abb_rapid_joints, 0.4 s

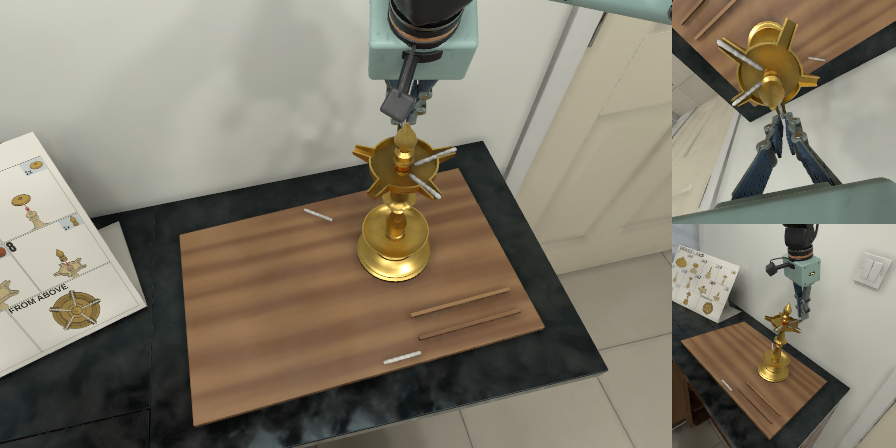R joints 22 23 30 91 -22 49 27, 625 -10 258, 36 -6 -93, 19 98 1, 7. Torso joints 337. Base. Camera 206 119 657, 55 -4 -83, -14 -99 -5
MoveAbsJ [22.4,22.7,30.4,91.5,-21.6,49.4,26.7], vmax, fine, tool0;
g_MoveTo 6.9;
Set_torso [337.3];
Set_base [0.0,0.0,0.0];

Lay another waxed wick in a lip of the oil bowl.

MoveAbsJ [22.3,22.8,30.5,90.8,-21.5,49.9,26.6], vmax, fine, tool0;
g_MoveTo 19.4;
Set_base [-0.1,0.1,0.0];
